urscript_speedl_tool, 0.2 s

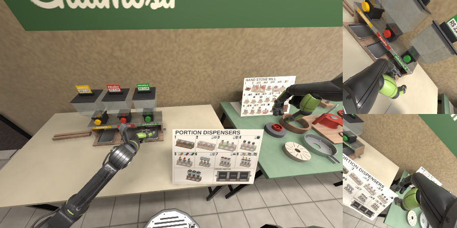R 349 247 256, 0 100 0, -8 0 100, 16, tips 15 31 124, 24 62 125, 6 62 125, -10 40 66, -21 39 60. L -112 485 382, 72 34 61, 69 -39 -60, 15, tips 15 -26 124, 15 -67 125, 7 -44 74, -10 -40 66, -21 -39 60. Base. Head -5 43. Camera 677, 0 68 73, 100 0 0

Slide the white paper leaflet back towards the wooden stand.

speedl(in_tool([0.000, 0.000, 0.000, 0.00, 0.00, 0.00]), a=5) # right
rq_move(213) # right
set_thumb([0.000, 0.000, 0.000]) # right
set_index([0.000, 0.000, 0.000]) # right
set_middle([0.000, 0.000, 0.000]) # right
set_ring([0.000, 0.000, 0.000]) # right
set_little([0.000, 0.000, 0.000]) # right
speedl(in_tool([-0.049, 0.071, 0.002, -0.51, -0.42, 0.23]), a=5) # left
rq_move(219) # left
set_thumb([0.001, -0.005, -0.001]) # left
set_index([0.000, 0.000, 0.000]) # left
set_middle([0.000, 0.000, 0.000]) # left
set_ring([0.000, 0.000, 0.000]) # left
set_little([0.000, 0.000, 0.000]) # left
set_base([0.000, 0.000, 0.00])
set_head([0.00, 0.00])
